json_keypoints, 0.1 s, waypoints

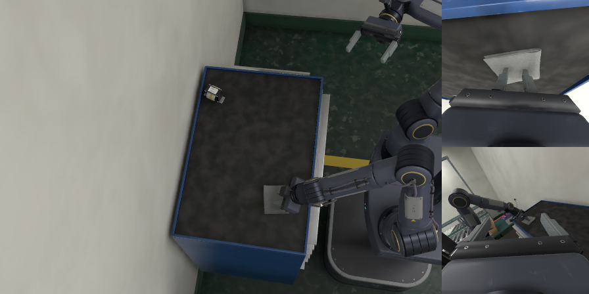R 270 -302 328, 45 89 -7, 84 -44 -32, 110. L 486 110 18, 50 -8 -86, 17 99 0, 30. Camera 472 588 1667, 14 -36 -92, -98 -16 -8
{"right": {"points": [217.0, -409.3, 336.7, 215.9, -273.4, 349.0, 325.0, -331.0, 308.0]}, "left": {"points": [426.5, 119.5, 121.7, 490.2, 134.8, 18.0, 481.9, 85.3, 17.8]}}

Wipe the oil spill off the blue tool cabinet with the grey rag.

{"right": {"points": [218.3, -408.9, 337.0, 217.1, -273.0, 349.2, 326.3, -330.5, 308.2]}, "left": {"points": [439.5, 114.1, 117.3, 501.8, 128.5, 12.7, 493.8, 78.9, 13.2]}}
